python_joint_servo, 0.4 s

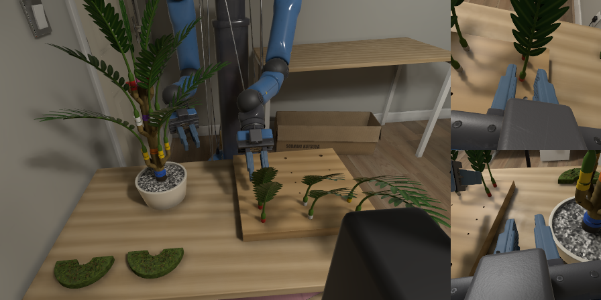R joints 10 -11 115 36 -42 -38, 560 -215 838, 90 23 -36, 25 -97 0, 24. L joints -28 27 71 -27 -50 33, 717 -42 815, 81 -5 -58, -6 -100 -1, 26. Torso joints 578. Base. Camera 1266 -165 1264, -84 6 -55, 11 99 -6
right.servo_j([0.183, -0.197, 2.005, 0.626, -0.741, -0.655])
right.gripper.move(0.024)
left.servo_j([-0.496, 0.475, 1.237, -0.470, -0.867, 0.572])
left.gripper.move(0.026)
torso.move(0.578)
base.move(0.000, 0.000, 0.000)

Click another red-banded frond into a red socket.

right.servo_j([0.329, -0.129, 1.971, 0.946, -1.082, -1.007])
